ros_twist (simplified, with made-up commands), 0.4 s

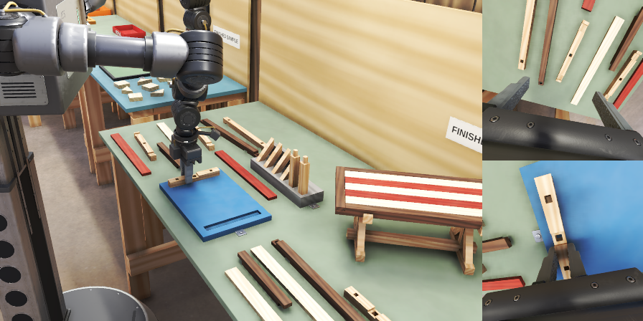R 395 7 35, -3 9 -100, 42 -90 -10, 19. L 441 388 203, 0 0 -100, -87 -49 0, 110. Base. Camera 440 -1212 714, 8 88 -46, 100 -9 1

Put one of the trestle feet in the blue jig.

right_twist: {linear: {x: -0.002, y: 0.003, z: -0.009}, angular: {x: -0.19, y: -0.08, z: 0.00}}
right_gripper: {position: 0.000}
left_twist: {linear: {x: 0.000, y: 0.000, z: 0.000}, angular: {x: 0.00, y: 0.00, z: 0.00}}
left_gripper: {position: 0.110}
cmd_vel: {linear: {x: 0.000, y: 0.000}, angular: {z: 0.000}}
